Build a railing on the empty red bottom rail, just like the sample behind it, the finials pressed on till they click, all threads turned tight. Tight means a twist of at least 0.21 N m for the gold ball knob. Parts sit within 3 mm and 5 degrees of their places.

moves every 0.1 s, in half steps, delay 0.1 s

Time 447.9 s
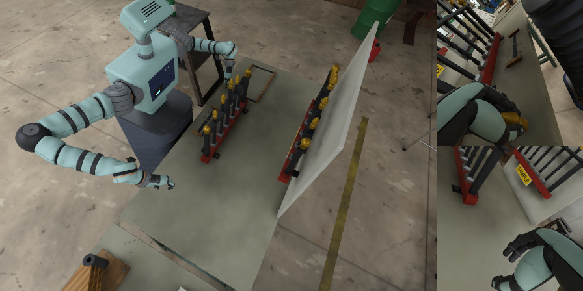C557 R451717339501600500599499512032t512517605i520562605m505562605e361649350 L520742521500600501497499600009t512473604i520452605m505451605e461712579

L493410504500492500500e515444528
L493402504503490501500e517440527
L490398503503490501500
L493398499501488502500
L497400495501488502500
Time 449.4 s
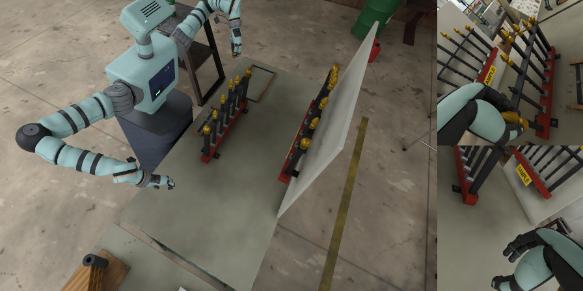C557 R451717339501600500599499512032t512517605i520562605m505562605e361649350 L525672497498600504461495592009t513472603i520451605m505451605e492653580

L533504414496486497500
L534516416494486497500
L528524430494488497500
L520524448496492497500
L512520471496496497500
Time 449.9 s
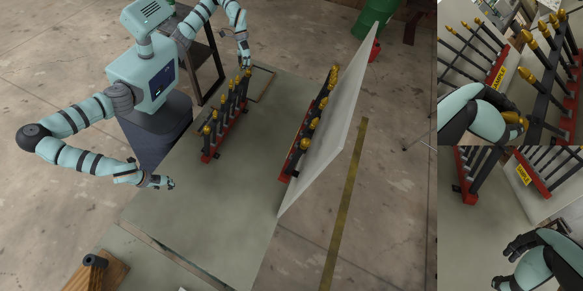C557 R451717339500600500599500512032t512517605i520562605m505562605e361649350 L534674474499600502449498586008t513472603i520451605m505451605e502635564

L506514490
L501506502
hold
L499498503
hold
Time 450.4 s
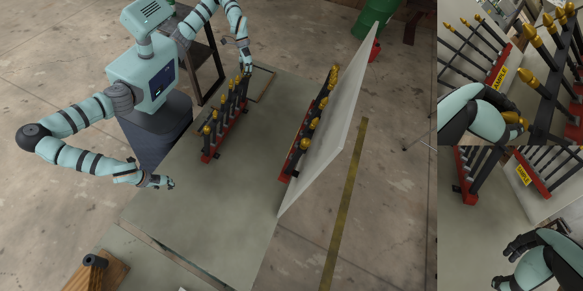C557 R451716339501600500599499512032t512517605i520562605m505562605e361649350 L535678470500600500448500585008t513472603i520451605m505451605e504633561

L498498501499500498500
L497502504496500493500
L496506505492500489500
L494508506492500489500
L497508506494500494500
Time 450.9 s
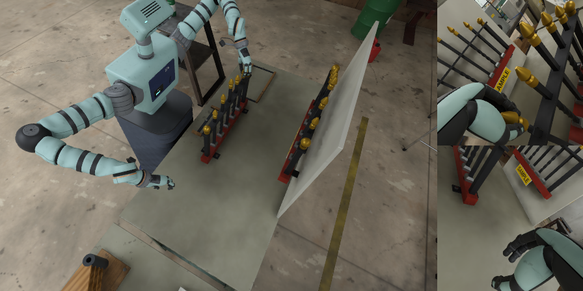C557 R451717339501600500599499512032t512517605i520562605m505562605e361649350 L535679470505600496448506585008t513472603i520451605m505451605e503635562

L497508504
L498506501
L498502501
hold
L499498503
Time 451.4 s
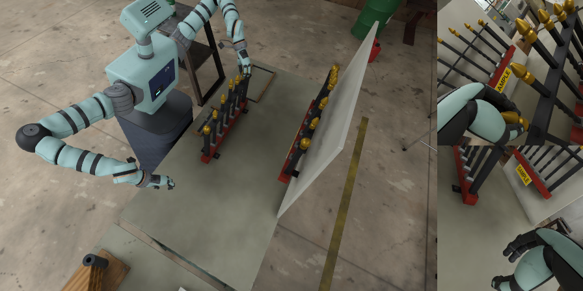C557 R451717339501600500599499512032t512517605i520562605m505562605e361649350 L535682470507600495448508585008t513472603i520451605m505451605e502636564

hold
Lt502485495i498510496
hold
L498500501
L498506501
L498512501
L496514502
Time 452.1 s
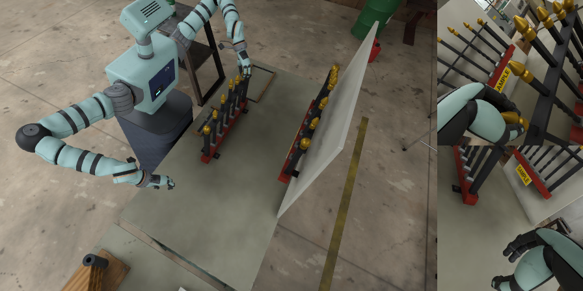C557 R451717339501600500599499512032t512517605i520562605m505562605e361649350 L535683470507600495448508585009t513473604i520452605m505451605e503636564

L497514504
L499516503
hold
L502512504t502483495i499509497m500508497
L502506504
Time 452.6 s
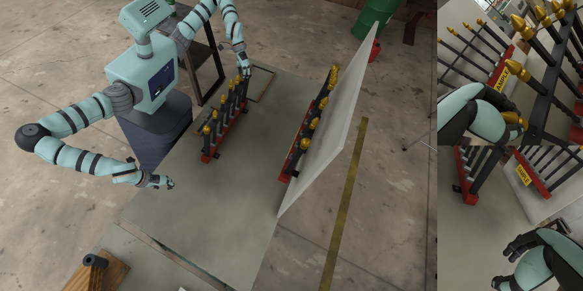C557 R451717339501600500599499512032t512517605i520562605m505562605e361649350 L535684470507600494448509585008t513473604i520452605m505451605e503636564

L501500502
L501496502
hold
L499496503499500498500
hold
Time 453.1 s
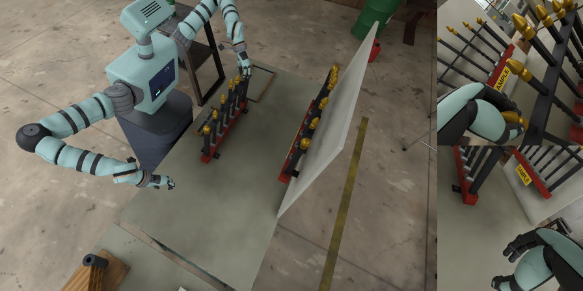C557 R451717339501600500599499512032t512517605i520562605m505562605e361649350 L535684470507600495448508585008t513472604i521452605m505451605e503636564

hold
L498498501
Lt501488496i498507498m500507497
Lt500496499i499502499m500502499
Lt500501500i500499500m500499500
Lt500501500
Lt500502500i500498500m500498500
Lt500502500i500498500m500497500
Lt500506500i500493500m500493500
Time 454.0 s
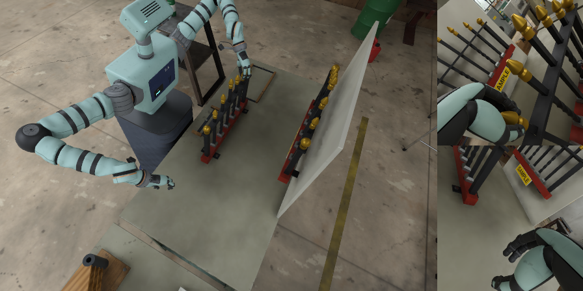C557 R451717339501600500599499512032t512517605i520562605m505562605e361649350 L535684470507600494448509585013t513474604i521449606m505449606e503636564

Lt500512500i499488500m500490500
Lt500508500i499491500
Lt500503500
hold
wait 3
L497484504
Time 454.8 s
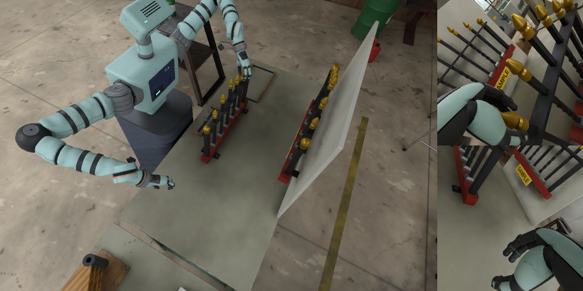C557 R451717339501600500599499512032t512517605i520562605m505562605e361649350 L535684470507600494448509585032t513483604i520439606m505438606e503636564

L496466505
L492448511
L488438525
L480444547
L474460569
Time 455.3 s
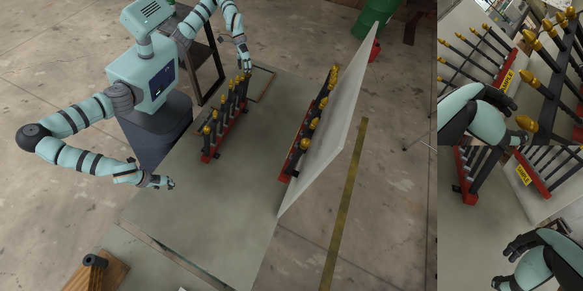C557 R451717339501600500599499512032t512517605i520562605m505562605e361649350 L533672474508600494448509585032t513483604i520438606m505438606e499639569

L471478589
L467492599e457584560
L467498599e453580548
L471500589
L480498563
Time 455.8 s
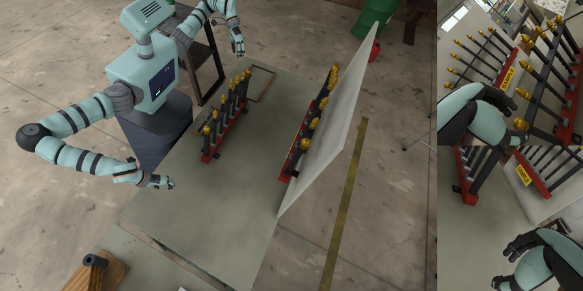C557 R451716339501600500599499512032t512517605i520562605m505562605e361649350 L525669498508599493448510585032t513483604i520438606m505438606e487662584

L487498539
L492498518
hold
hold
hold
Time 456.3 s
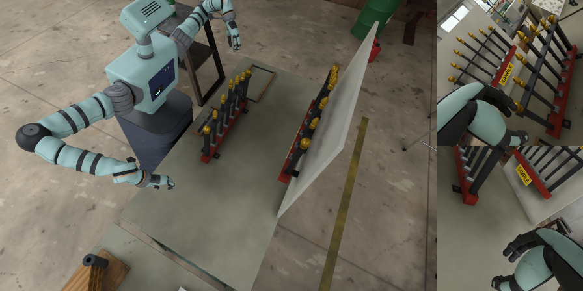C557 R451717339501600500599499512032t512517605i520562605m505562605e361649350 L523669505508600494448509585032t513483604i520438606m505438606e485666586

hold
hold
hold
hold
hold
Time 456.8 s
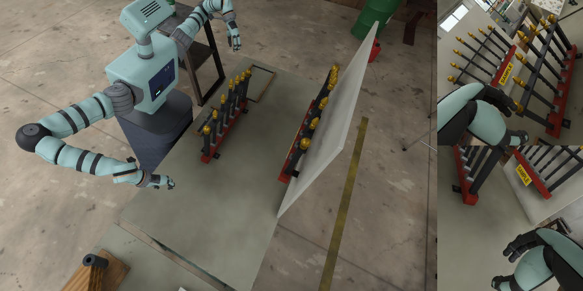C557 R451717339501600500599499512032t512517605i520562605m505562605e361649350 L523669505507600494448509585032t513483604i520438606m505438606e485665585

hold
hold
hold
hold
hold
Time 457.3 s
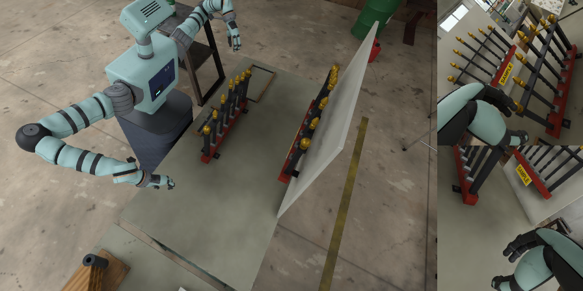C557 R451717339501600500599499512032t512517605i520562605m505562605e361649350 L523669505507600494448509585032t513483604i520438606m505438606e485665585

done
